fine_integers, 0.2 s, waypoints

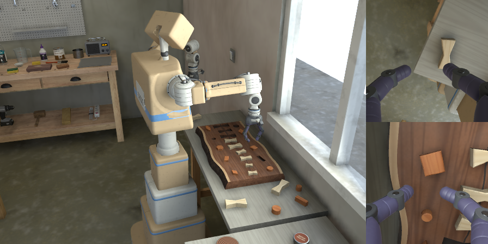R 435 -162 84, 0 -3 -100, -100 6 0, 33, tips 0 -25 146, 0 24 147. L 299 399 166, 0 0 -100, 34 -94 0, 40, tips 0 29 146, 0 -28 147. Base. Camera -384 -1566 996, 26 85 -45, 95 -31 -4
43490,-16199,8397,21419,-22712,378,3280,0,-2517,14635,0,2423,14677,29935,39948,16628,30901,5445,11,4014,0,2859,14607,0,-2815,14678,0,0,0

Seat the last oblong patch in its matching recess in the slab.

43482,-21824,8439,21805,-21909,707,3315,0,-2531,14633,0,2449,14671,29919,39952,16605,30899,5451,16,4024,0,2836,14602,0,-2824,14672,0,1,-1
